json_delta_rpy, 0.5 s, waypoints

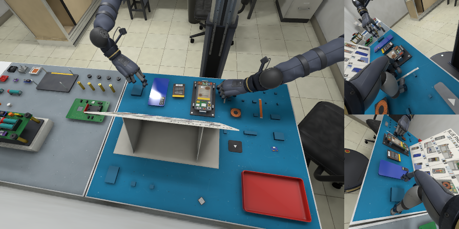R 353 -331 63, 0 1 -100, 29 96 1, 94, tips 15 -8 124, 24 101 126, 6 102 125, -10 40 66, -21 39 60. L 298 93 9, -11 -7 -99, 3 100 -7, 6, tips 17 -32 107, 18 -63 108, 6 -44 74, -10 -40 66, -21 -39 60. Base. Camera 804 9 649, -46 -18 -87, -27 96 -5

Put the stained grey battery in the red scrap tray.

{"right": {"position": {"x": 0.4, "y": 0.8, "z": 0.2}, "thumb": {"thumb_x": 0.0, "thumb_y": -0.5, "thumb_z": -0.3}, "index": {"index_x": -0.1, "index_y": 1.1, "index_z": -0.1}, "middle": {"middle_x": 0.0, "middle_y": -0.9, "middle_z": 0.2}, "ring": {"ring_x": 0.0, "ring_y": 0.1, "ring_z": 0.1}, "little": {"little_x": 0.2, "little_y": 0.0, "little_z": 0.0}}, "left": {"position": {"x": 3.6, "y": -12.6, "z": 35.2}, "grip": 0.34, "thumb": {"thumb_x": -3.2, "thumb_y": 17.5, "thumb_z": 5.1}, "index": {"index_x": -3.0, "index_y": -19.5, "index_z": 5.0}, "middle": {"middle_x": -0.1, "middle_y": -0.2, "middle_z": 0.4}, "ring": {"ring_x": -0.1, "ring_y": -1.0, "ring_z": -0.6}, "little": {"little_x": 0.2, "little_y": 0.1, "little_z": 0.1}}, "base": {"forward": -0.1, "left": 0.0, "turn_left": -0.1}}
